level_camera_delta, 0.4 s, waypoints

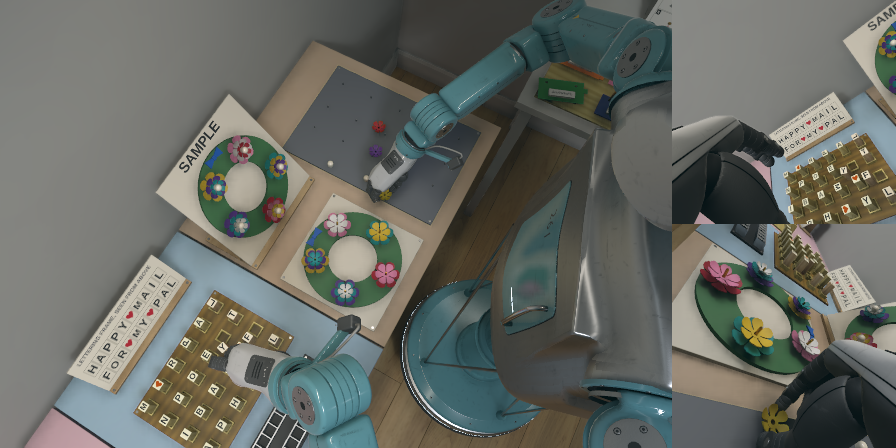R 86 1076 464, 0 100 0, -84 -1 -54, 13, tips 15 27 124, 15 67 126, 6 43 74. L -116 789 68, 0 100 0, 97 0 -25, 96, tips 15 12 123, 21 -106 124, 4 -106 125. Base. Camera 1092, -2 94 34, 100 2 0

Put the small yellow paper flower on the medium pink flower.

R500473490500500500497t501502500i500498499m500500497 L500500500
